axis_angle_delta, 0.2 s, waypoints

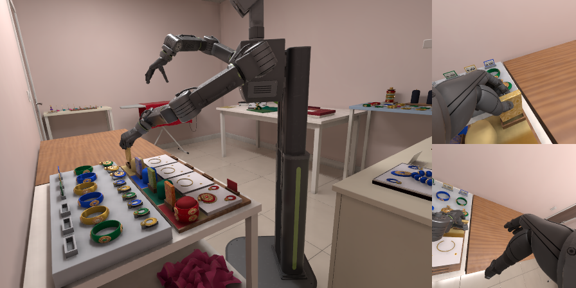R 531 -167 375, 0 0 -100, 100 0 0, 81, tips 13 -10 103, 18 89 104, 3 90 105, -11 90 102, -24 88 86. L 676 -26 77, 35 -36 -86, -79 -60 -7, 7, tips 14 -28 105, 20 -48 105, 6 -48 105, -8 -36 47, -18 -36 43. Base. Camera 212 1087 378, 3 -96 -27, -100 -2 -5

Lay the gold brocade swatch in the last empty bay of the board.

right position: 0.0 0.0 0.0; rotation: -0.67 -0.74 -0.02 0.1
left position: 0.0 0.0 -2.8; rotation: -0.13 0.48 -0.87 2.3; gripper: 0.0; thumb: 0.1 -1.5 -0.5; index: -0.1 0.6 -0.3; middle: -0.1 0.6 -0.3; ring: 0.0 0.0 0.1; little: 0.0 0.0 0.0
base: 0.0 0.0 0.0
